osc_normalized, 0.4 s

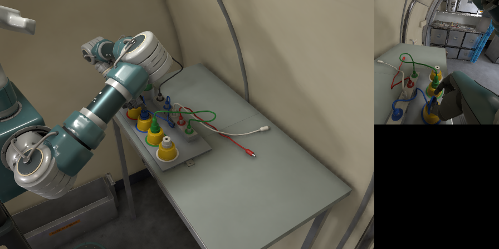R 442 33 110, 45 -22 -86, -39 -92 3, 10, tips 15 29 124, 15 66 125, 7 44 69, -10 41 62, -21 38 58. Base. Camera -13 -707 794, 49 56 -67, 75 -66 0

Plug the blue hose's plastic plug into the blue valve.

[0.008, -0.012, 0.058, 0.174, 0.337, -0.026, 0.79, 0.000, 0.000, 0.000, 0.000, 0.000, 0.000, 0.000, -0.001, 0.009, 0.000, -0.004, 0.011, 0.000, 0.000, 0.000, 0.000, 0.000, 0.000]
